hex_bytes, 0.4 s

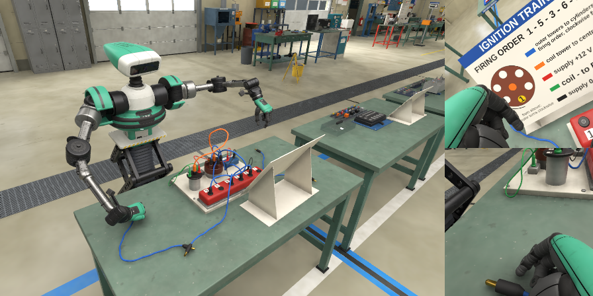R -383 904 993, -39 77 50, 78 -1 62, 21, tips 16 22 124, 15 73 125, 6 44 72, -10 40 64, -22 40 57. L 233 605 1372, -1 100 -1, -73 0 68, 16, tips 15 -25 124, 15 -68 125, 7 -44 74, -10 -41 66, -21 -39 60. Base. Camera 917, 2 48 88, 100 -4 0

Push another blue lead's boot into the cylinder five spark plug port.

800800800800800800FFF8138D57D78147487D58048007D18018047D38088017D0800800800800800800D57800800800800800800800800800800800800800800800800800800
